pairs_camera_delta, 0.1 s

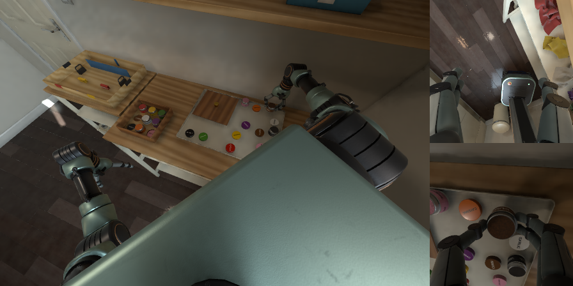R 342 -222 866, -12 45 89, 96 26 -1, 45, tips 0 -31 145, 12 31 146, -12 31 146. L -478 151 689, 0 48 88, 82 -51 28, 126, tips 0 75 145, 12 -74 147, -12 -74 147. Base. Camera 1574, 0 -48 -88

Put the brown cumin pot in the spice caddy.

R: position x=-31 y=-20 z=-26 rotation rx=-0.1 ry=-0.3 rz=-0.4 grip=-14 thumb thumb_x=+0 thumb_y=+10 thumb_z=-2 index index_x=+0 index_y=-8 index_z=-2 middle middle_x=+0 middle_y=-8 middle_z=-2 | L: position x=+0 y=+0 z=+0 | base forward=+0 left=+0 turn_left=+0.0
